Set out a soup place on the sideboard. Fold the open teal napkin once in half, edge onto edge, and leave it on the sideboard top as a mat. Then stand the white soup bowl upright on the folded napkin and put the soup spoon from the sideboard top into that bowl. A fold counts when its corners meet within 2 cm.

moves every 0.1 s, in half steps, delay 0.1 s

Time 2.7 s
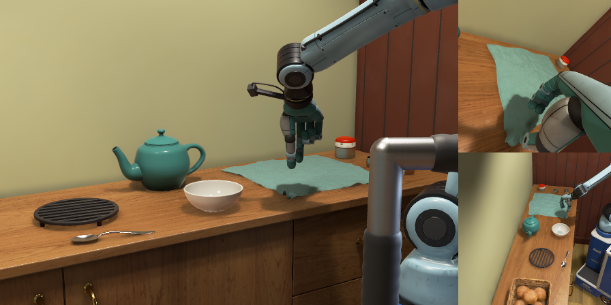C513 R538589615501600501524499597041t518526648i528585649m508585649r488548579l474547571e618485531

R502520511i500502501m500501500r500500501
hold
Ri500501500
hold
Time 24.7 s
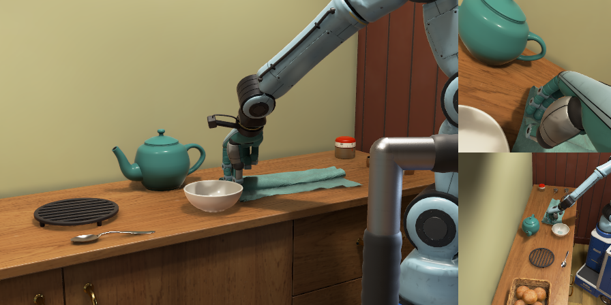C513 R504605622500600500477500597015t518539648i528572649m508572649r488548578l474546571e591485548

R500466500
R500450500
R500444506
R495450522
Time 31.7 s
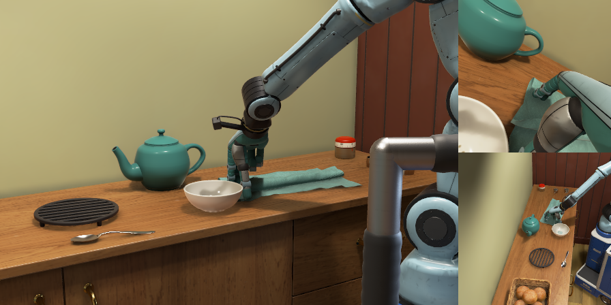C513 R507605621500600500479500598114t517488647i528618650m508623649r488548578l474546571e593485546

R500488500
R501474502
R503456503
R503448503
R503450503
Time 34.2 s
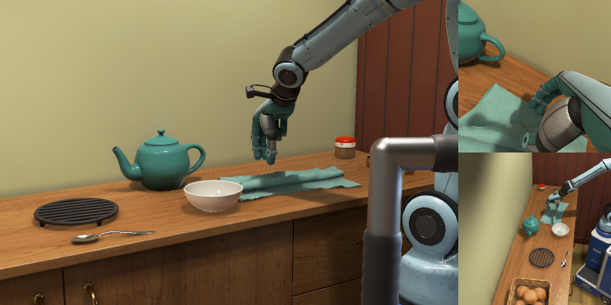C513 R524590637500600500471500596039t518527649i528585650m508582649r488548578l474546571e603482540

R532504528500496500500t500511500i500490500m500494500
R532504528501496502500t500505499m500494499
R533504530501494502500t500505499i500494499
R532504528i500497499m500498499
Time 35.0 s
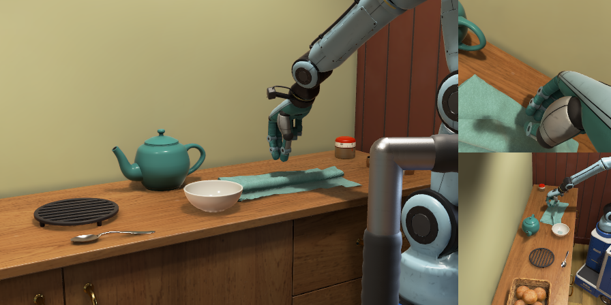C513 R535592647500600500465500594009t518542647i528570649m507570648r488548578l475546570e603481541

R532504528500496500500t500499501i500500501m500501501r500500501l500500501
R532504528500494500500t500502500i500499500m500499500r500500499l500501500
R532504528t499495502i501502501m500502501r500500502l500500501
R530504529500496500500r500500501
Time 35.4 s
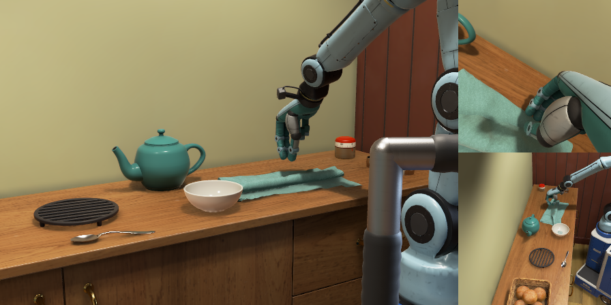C513 R540593652500600500463500593007t518544647i528569649m508569648r488548578l475547570e602481543

R526504525
R517504517502498499500
R509502508
hold
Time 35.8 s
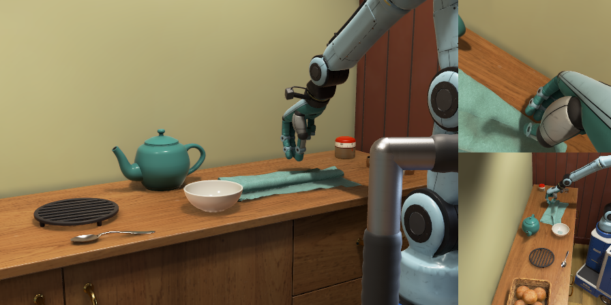C513 R544594656500600500461500592011t518541648i528570649m507570649r489548579l475546571e601481545

hold
hold
R492508499500494500500
R482518497500490500500
R473528496501484502500
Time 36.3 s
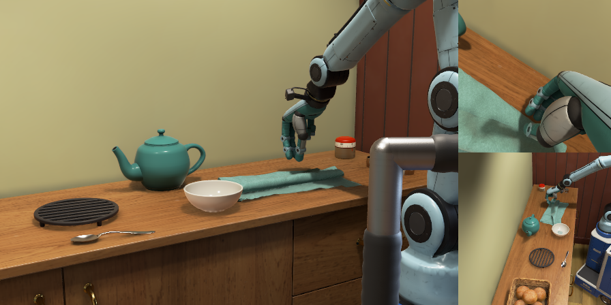C513 R544594656500600500460500592012t518541648i528570649m507570649r489548579l475546571e601481545

R469532495501482502500
R473530496501486502500
R480528498501490502500
R489526499
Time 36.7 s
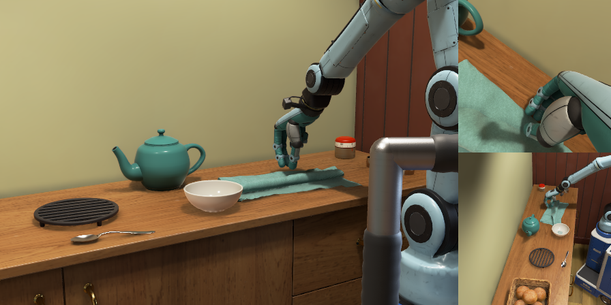C513 R539599655500600501452499587012t518541648i528570649m507570649r489548579l475546571e599481549

R494528500
R499528498
R500526500
R500516500
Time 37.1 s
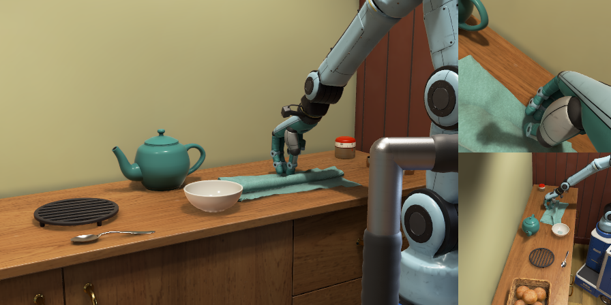C513 R538604655499600501450499587012t518541648i528570649m507570649r489548579l475546571e597482552

hold
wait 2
R500500497t500498500i500503500m500503501
R503500495499500498500t500494500i500506500m500508501
R503500492t500491500i500509500m500512501
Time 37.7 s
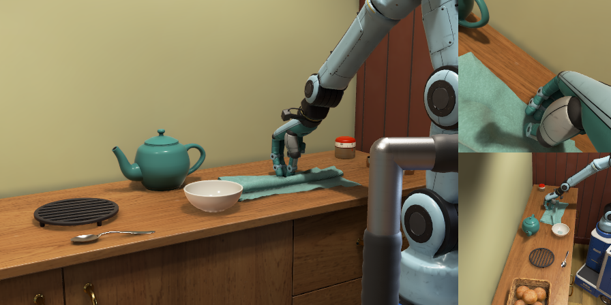C513 R538606655499600501450498587014t518540648i528572649m507571649r489548579l475546571e597482553

R505500493t500490500i500510500m500515500
R505500493t500489500i500511500m500516499
R505500493t500489500i500511500m500517498
R503500492t500489500i500511500m500517498
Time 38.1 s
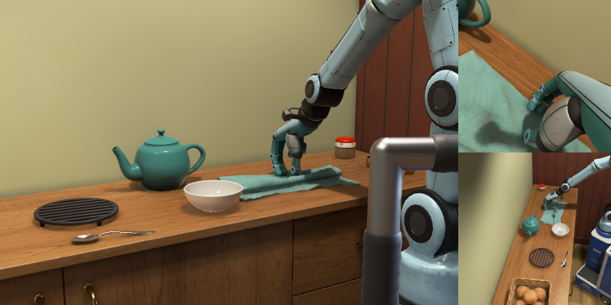C513 R539606654500600501450499587038t517529648i528583649m507587649r489548579l475546571e597482552

R502500493497500500500t500489500i500510500m500516499
R503500495t500489500i500510500m500514499
R505500493t500489500i500511500m500504501
R505500493t501489500i500511500m500501502
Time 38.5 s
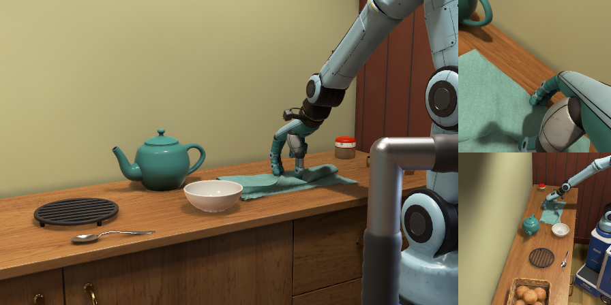C513 R539606653500600500450500587070t517515648i528597649m508608647r489548579l475546571e597482551

R503500492t501489500i500511500m500502502
R505500493t500489500i500511500m500506501
R505500493t500489500i500512500m500508500
R505500493t500489500i500514499m500510500
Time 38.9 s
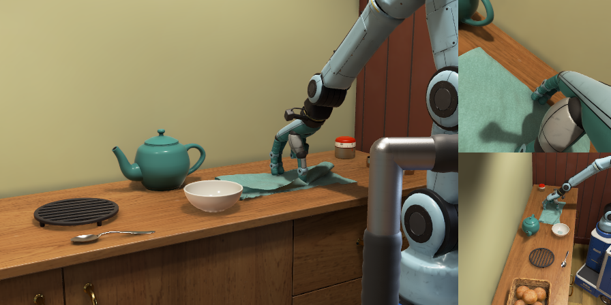C513 R540606651500600500450500587093t518501648i528611650m508612649r489548579l475546571e598482550

R505500493t500490499i500512498m500510500
R503498492i500506498
R503500492i499500500
R503500492i500499500
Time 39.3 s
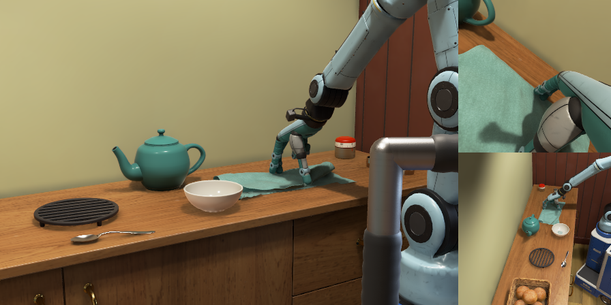C513 R541606650500600500450500587114t518488647i528625648m508624649r489548579l475546571e599482549

R505500493
R505500493
R505500493499500498500
R505500493
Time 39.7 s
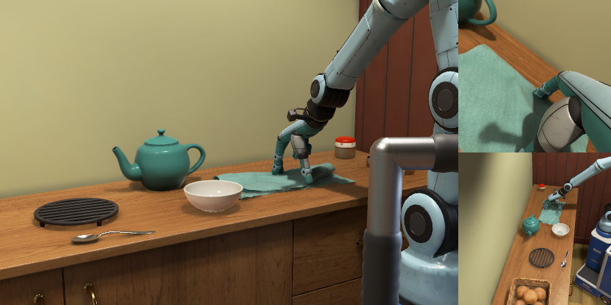C513 R541606649500600500450500587114t517487647i528620650m508625649r489548579l475546571e599482548

R505500493
R503500492
R503500492
R503498492
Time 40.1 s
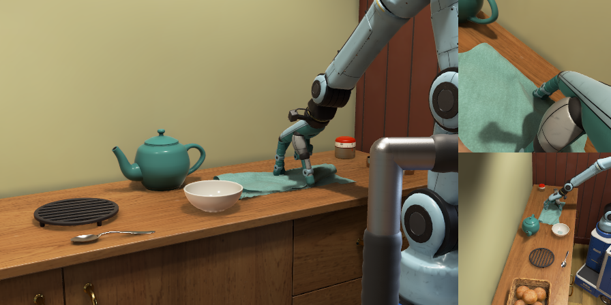C513 R542606648500600499450501587114t518487647i528619650m508625649r489548579l475546571e600482547

R505498493
R505498493
R505500493
R505500493
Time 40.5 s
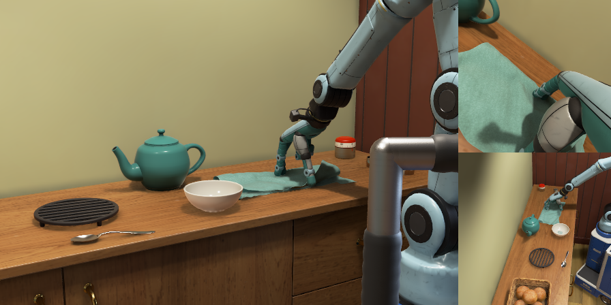C513 R543605647500600499450501587114t518487647i528619650m508625649r489548579l475546571e600482546

R505500493
R503500492
R503500492
R503500492
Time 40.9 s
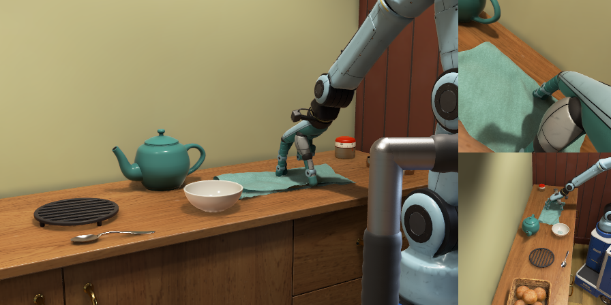C513 R544605645500600499450501587114t518487647i528619650m508625649r489548579l475546571e601482544

R503500495
R503500495
R503500495
R503498495
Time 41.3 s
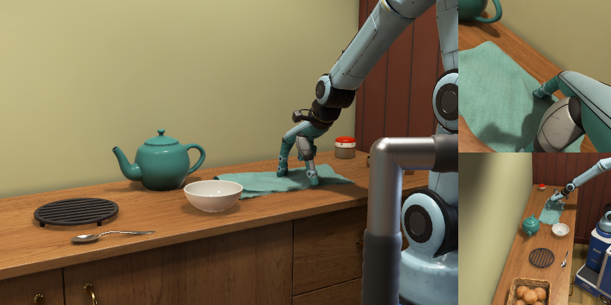C513 R544606644500600499450501587114t518487647i528619650m508625649r489548579l475546571e602482543

R503498495
hold
hold
hold
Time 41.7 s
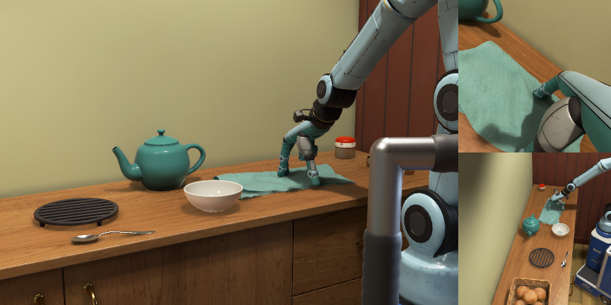C513 R545605643500600499450501587114t518487647i528619650m508625649r489548579l475546571e602482542

R500484500
R500466500
R502446499
R503436495
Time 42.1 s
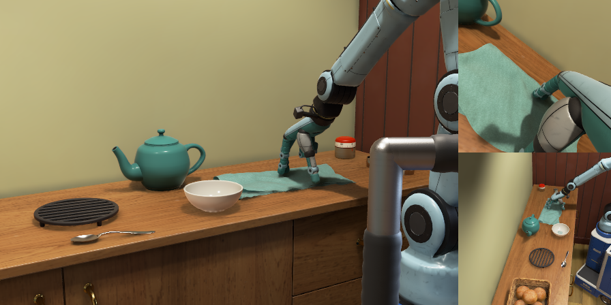C513 R545602643500600499450501587114t518487647i528619650m508625649r489548579l475546571e603481541

R508428488
R511428482
R513436481
R510452484
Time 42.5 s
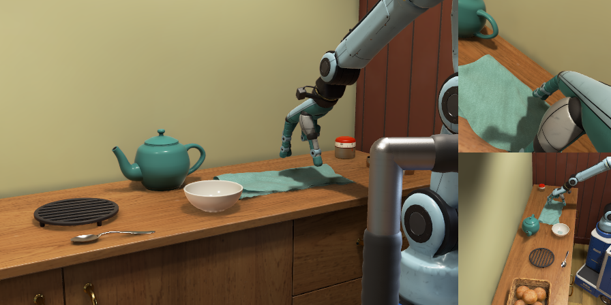C513 R546590641500600499450501587114t518487647i528619650m508625649r489548579l475546571e607481533

R507470489
hold
hold
hold
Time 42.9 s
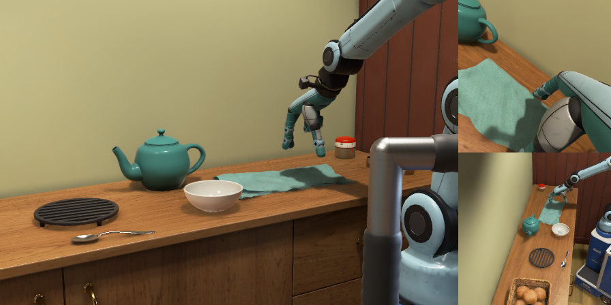C513 R547585639500600499450501587114t518487647i528619650m508625649r489548579l475546571e609481528

hold
R483504496500502500500
R462508490501504502500
R433512481501508502500
R408516473503510500500
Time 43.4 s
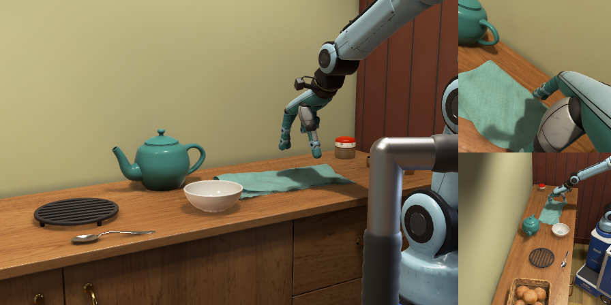C513 R544586638500600500452500587114t518487647i528619650m508625649r489548579l475546571e609481528

R390520467503514500500
R381522465504514502500
R377520463504516505500e462502551
R377522463504516505500
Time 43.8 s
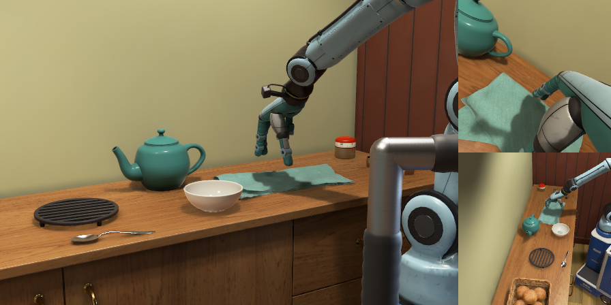C513 R525589633501600501458499591114t518487647i528619650m508625649r489548579l475546571e608481535

R384524465504516505500
R399528471504514505500
R429540479
R458552488
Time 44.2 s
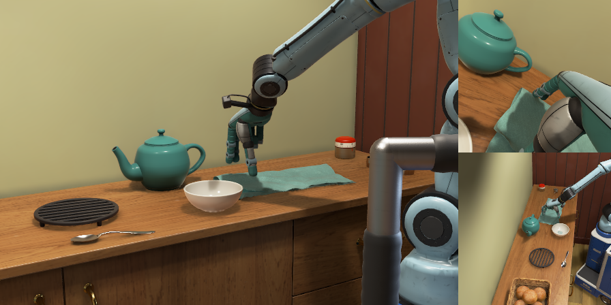C513 R506594628499600504467496594114t518487647i528619650m508625649r489548579l475546571e599482543

R482554494
R493548498
R499538498
R502532499500500500500
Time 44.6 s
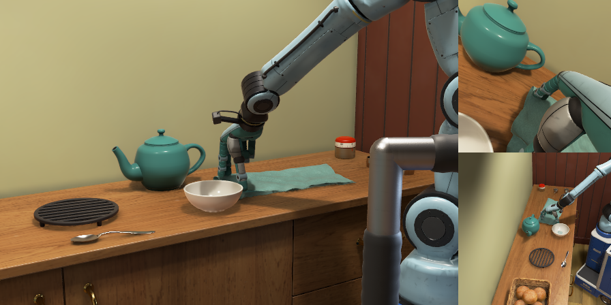C513 R502602627499600504468496594114t518487647i528619650m508625649r489548579l475546571e592484547

R502522499
hold
hold
hold
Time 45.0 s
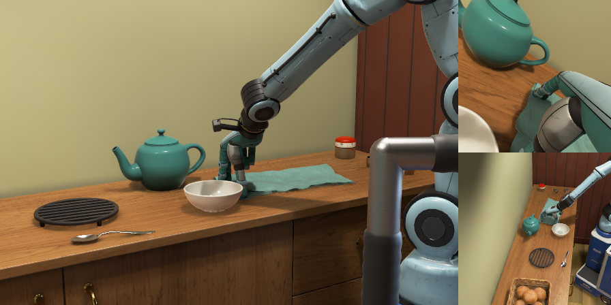C513 R503606627499600504467496594114t518487647i528619650m508625649r489548579l475546571e590485549

R502500499t500506501i500502499m500498500
R503500495t500509501i500498499m500495500
R503500492t500508501i500496499m500492500
R503500492t500506500i500494499m500490500
R502500493t500505500i501498499m500495500
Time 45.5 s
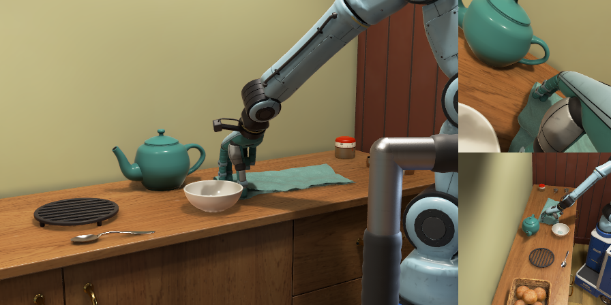C513 R503606626499600504468496595103t518495648i528615650m508618649r489548579l475546571e591485548

R502500493i501498500m500495500
Rt500513501i500494500m500494500r500500498l500500499
R502500496t501523501i499488501m500489500r500500496l501500497
R502500496
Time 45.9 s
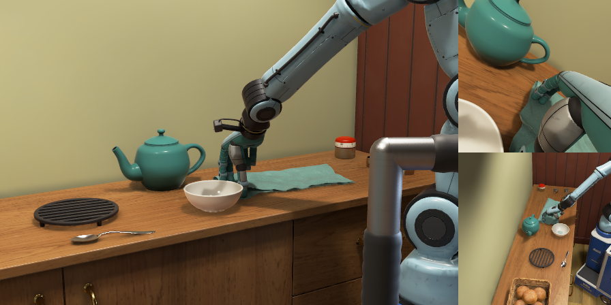C513 R503606625499600504468496595088t517503648i528609649m508610649r489548578l474546570e592485548

R502502496500500500500t500494500i500504500m500503500r500500502l500500502
Rt500482499i501509499m500507500r500500503l500500502
Rt500479498m500507500l500500502
Rt500486498
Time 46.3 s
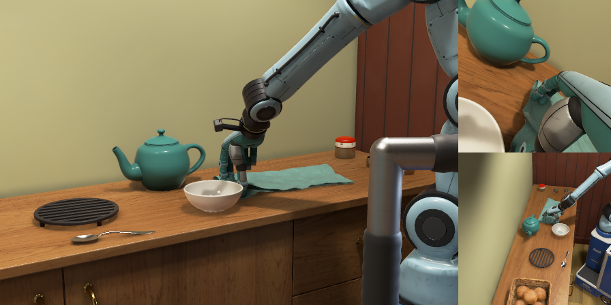C513 R504606624499600503467497594090t518502648i528610649m508610649r489548578l475546570e592485547

Ri500501500m500501500
hold
Rt501500500
Rt501502500
Rt500504501
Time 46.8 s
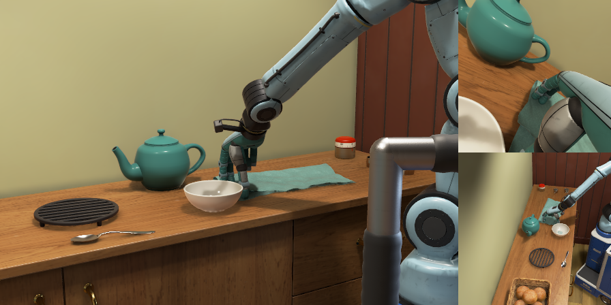C513 R504606624499600503468496595101t518493647i528612649m508612649r489548578l475546571e592485547

R502500499499500498500t500506501
R503502495496500498500
R503502492t500505500
R503502492
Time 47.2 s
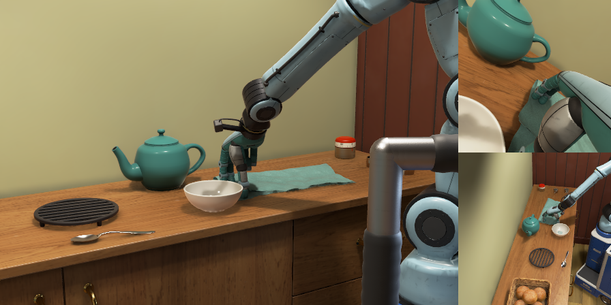C513 R504606623499600502468498595095t518499648i528612649m508612649r489548578l475546571e592485547

R503500492
R503500492
R502500493
R502500493t500499500
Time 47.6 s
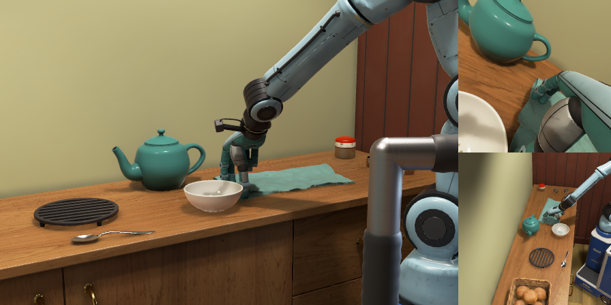C513 R504606622500600502468498595093t518501648i528612649m508612649r489548578l475546571e593485547

hold
hold
hold
Ri500499500m500499500
R502498499493500498500
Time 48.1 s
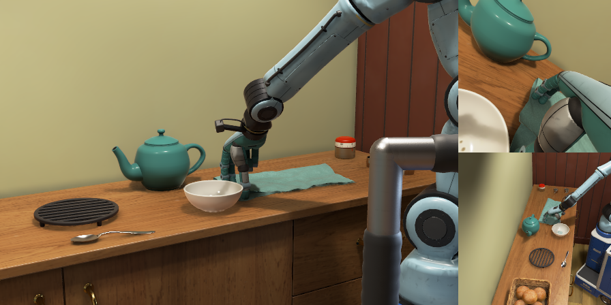C513 R505606621500600502467498595094t518500648i528612649m508612649r489548578l475546571e593485546

R502494499486500496500
R505494496486500496500m500499500
R506494492489500496500
R510496487493500498500
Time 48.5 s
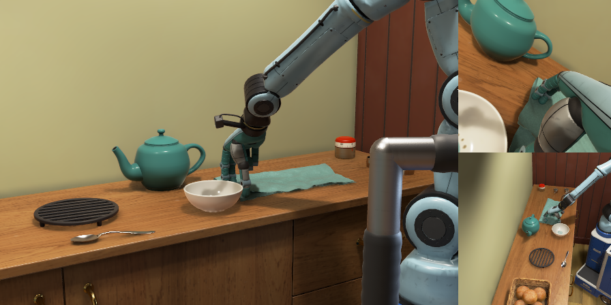C513 R505605621501600496467505594093t518500648i528611649m508611649r489548578l475546571e592484547

R510498484m500499500
R510500484
R510500484
R508500488
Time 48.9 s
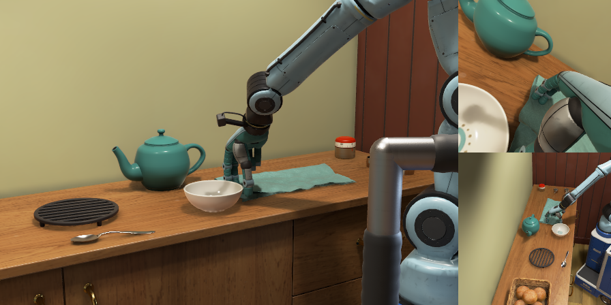C513 R507605618502600493467507594093t518500648i528611649m508611649r489548578l475546571e594483546

R507500489
hold
hold
hold
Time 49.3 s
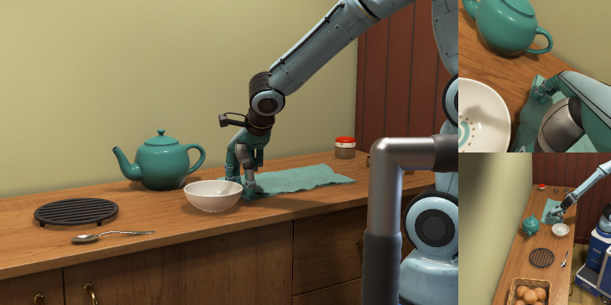C513 R508605616502600493468507594093t518500648i528611649m508611649r489548578l475546571e596483545

hold
R500498500503500500500
R500496500
R500496500504500502500
hold
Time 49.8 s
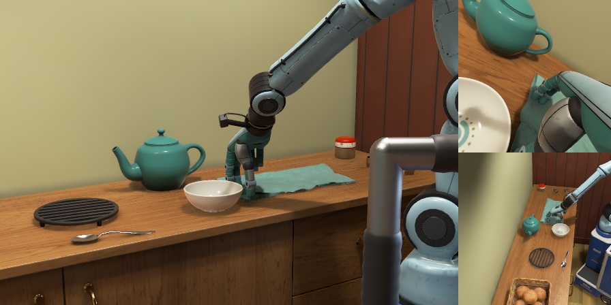C513 R508605616502600495467506594093t518500648i528611649m508611649r489548578l475546571e596483545

hold
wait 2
Rt500505500i500496500m500496500
R500500500500502500500t500506500i500495500m500495500
R500502500t500506500i500495500m500495500
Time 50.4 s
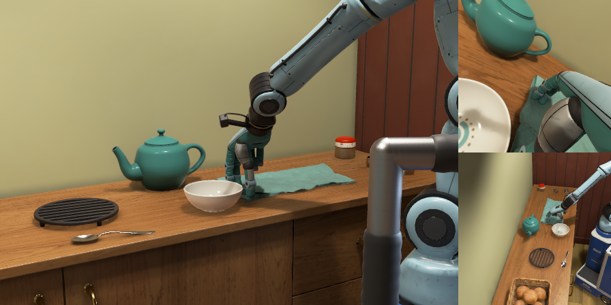C513 R508605616501600496468505594091t518501648i528610649m508610649r489548578l475546571e596483544

R500502500500504500500t500506500i500495500m500495500
Rt500506500i500495500m500495500
R497500500500504500500t500505500i500495500m500495500
Rt500505500i500495500m500495500
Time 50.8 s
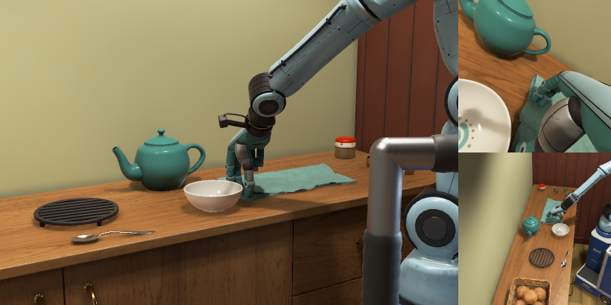C513 R508605617501600495469505595076t518509648i528603649m507603649r489548578l475546571e596483545

R498500501502504499500t500505500i500495500m500495500
R500500500t500505500i500495500m500495500
R500500500503504500500t500504500i500495500m500495500
Rt500504500i500495500m500495500
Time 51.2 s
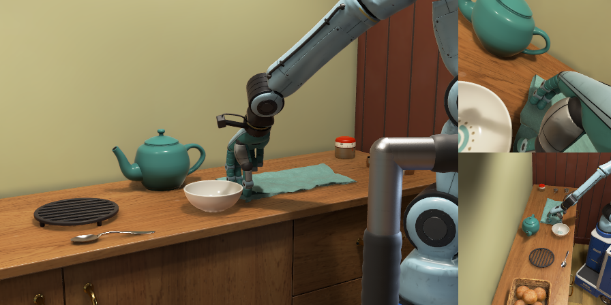C513 R507605617501600496471504596063t518515648i528597649m507596649r489548578l475546571e595483545

R500502500t500504500i500495500m500495500
R500502500501502502500t500504500i500495500m500495500
Rt500504500i500495500m500495500
R498500501503504500500t500504500i500495500m500495500
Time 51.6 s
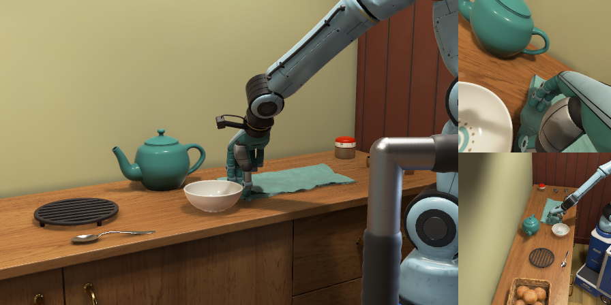C513 R507605617501600497472503596052t518520648i528590649m507590649r489548578l475546571e595484545

R498500501503504500500i500495500m500495500
Rt500503500i500495500m500495500
R500500500503502500500t499504500i500495500m500495500
R500502500503502500500i500495500m500495500
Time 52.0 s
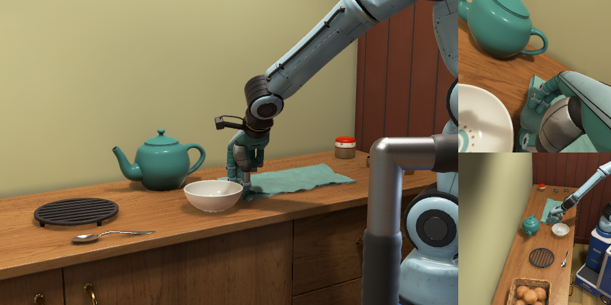C513 R507605617500600498474502597042t518524648i528584649m507583649r489548578l475546571e595484545

R499502498503504500500t500504500i500495500m500495500
R499502498503502500500t500504500i500495500m500495500
R499500498504502502500t500504500i500495500m500495500
R500500500504500502500t500504500i500495500m500495500
